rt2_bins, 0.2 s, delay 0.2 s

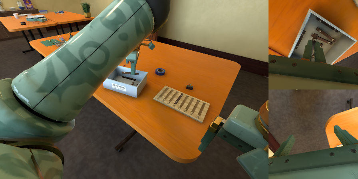R 438 -2 887, 0 -1 -100, 0 100 -1, 110. L 600 477 824, 1 2 -100, -77 -64 -3, 9. Camera 241 64 1147, 52 58 -63, 75 -66 0

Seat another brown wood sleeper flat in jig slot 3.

0 128 128 128 128 128 128 0 140 96 126 132 125 170 240
